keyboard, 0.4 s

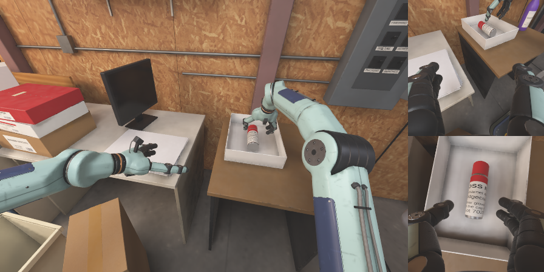R 287 495 751, 3 89 46, 99 3 -12, 96, tips 0 -60 177, 15 58 178, -15 58 178. L -142 441 461, 57 51 64, 76 -4 -64, 152, tips 0 92 177, 15 -91 178, -15 -91 178. Camera 636, 0 59 81, 100 0 0

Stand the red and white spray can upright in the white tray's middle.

R> a3 f18 w16 e4 l1
